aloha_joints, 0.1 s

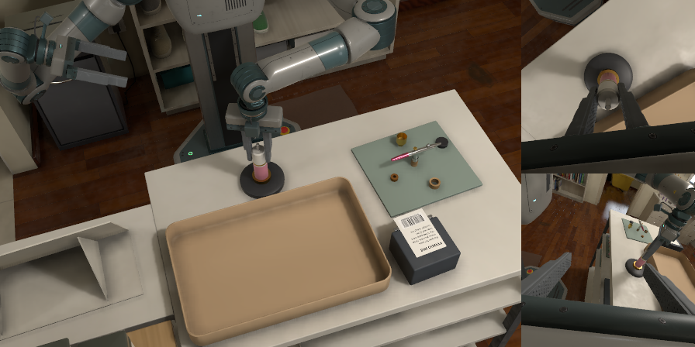R joints 7 55 37 132 -49 92 -41, 347 -301 1155, 13 89 -44, 97 -4 22, 128. L joints 93 14 -90 92 -87 90 -125, 596 -16 990, 0 0 -100, 40 92 0, 35. Torso joints 705. Base. Camera 1557 -156 2189, -60 9 -80, 24 97 -8
[1.630, 0.239, -1.575, 1.605, -1.511, 1.575, -2.185, 0.27, 0.130, 0.956, 0.641, 2.310, -0.853, 1.600, -0.711, 1.00, 0.705, 0.000, 0.000, 0.000]

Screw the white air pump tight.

[1.632, 0.239, -1.577, 1.612, -1.518, 1.573, -2.179, 0.36, 0.130, 0.956, 0.641, 2.310, -0.853, 1.600, -0.712, 1.00, 0.705, 0.000, 0.000, 0.000]
